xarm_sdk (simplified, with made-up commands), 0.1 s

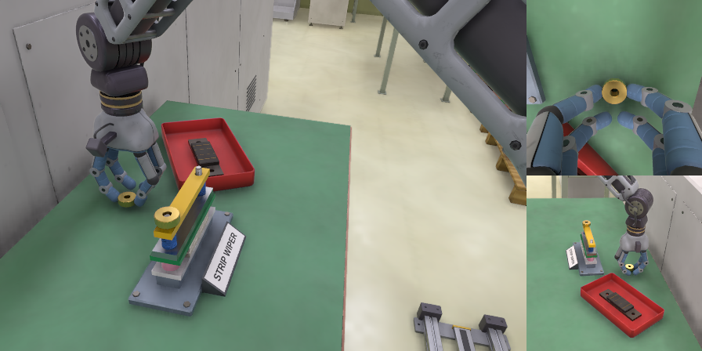R 880 -344 21, 1 1 -100, 100 -1 1, 25, tips 18 -20 147, 18 21 147, -18 11 144, -18 -11 144. Base. Camera 578 185 433, 12 -83 -54, -98 -19 6
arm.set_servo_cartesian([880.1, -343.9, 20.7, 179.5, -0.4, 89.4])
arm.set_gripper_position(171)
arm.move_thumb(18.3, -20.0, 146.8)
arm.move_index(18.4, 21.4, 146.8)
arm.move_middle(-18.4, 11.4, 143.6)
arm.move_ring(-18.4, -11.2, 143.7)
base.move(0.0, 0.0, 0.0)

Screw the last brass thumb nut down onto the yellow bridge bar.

arm.set_servo_cartesian([880.1, -343.9, 57.7, 179.4, -0.4, 89.4])
arm.set_gripper_position(72)
arm.move_thumb(18.3, -12.0, 144.8)
arm.move_index(18.4, 10.4, 143.8)
arm.move_middle(-18.4, 11.4, 144.6)
arm.move_ring(-18.4, -11.2, 144.7)
